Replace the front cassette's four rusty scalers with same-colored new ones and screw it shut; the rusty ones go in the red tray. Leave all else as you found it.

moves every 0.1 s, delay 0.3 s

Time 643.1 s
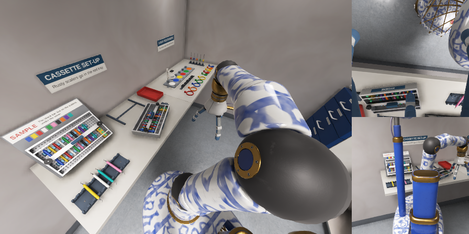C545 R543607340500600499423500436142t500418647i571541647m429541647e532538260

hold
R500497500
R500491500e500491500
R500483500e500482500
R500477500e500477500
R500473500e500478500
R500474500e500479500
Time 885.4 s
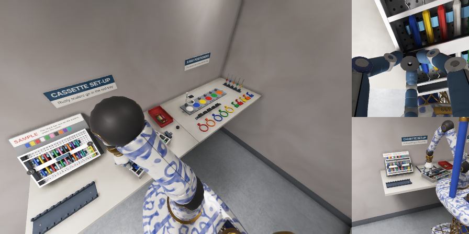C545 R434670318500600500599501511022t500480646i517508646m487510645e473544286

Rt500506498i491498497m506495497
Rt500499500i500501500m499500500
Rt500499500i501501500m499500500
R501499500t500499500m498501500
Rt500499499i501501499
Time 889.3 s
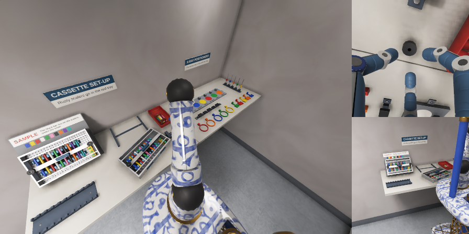C545 R505669398500600500459500591040t500472646i524514647m476514647e505558332

R501519499
R501520499
R501516499
R500514499
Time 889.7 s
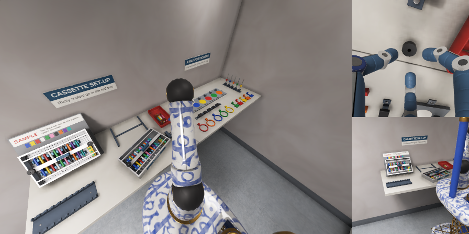C545 R505671398500600500459500591040t500472646i524514647m476514647e505559333

R500512500
R500507500
hold
hold
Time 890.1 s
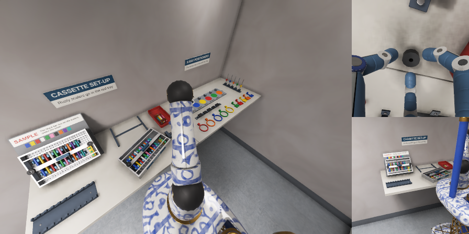C545 R505678397500600500459500591040t500472646i524514647m476514647e505562336

Rt500502500i497499500m503498500
Rt500505500i495498500m505497500
hold
Rt500505500i496497500m505497500
Rt500504500i496497500m505497500
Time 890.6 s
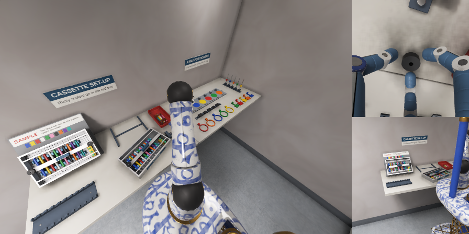C545 R505680397500600500459500591039t500472646i524514647m477514647e505563337

Rt500504500i496497500m505497500
Rt500505500i498499500m501499499
Rt500503498i494497497m506497497
Rt500509495i486493492m514492492
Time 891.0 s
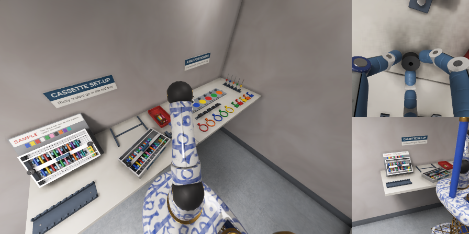C545 R505680397500600500459500591027t500478646i519511647m482510647e505563337

Rt500515492i479488487m522488487
Rt500516492i479488487m522487486
Ri479489488m521488487
hold
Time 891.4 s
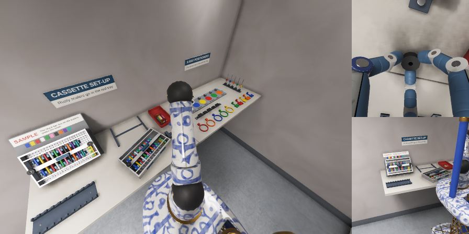C545 R505680397500600500459500591024t500480646i517510646m484509646e505563337

Rm520488488
hold
R500499500500498500500
R500492500500489500500
R500482500500478500500
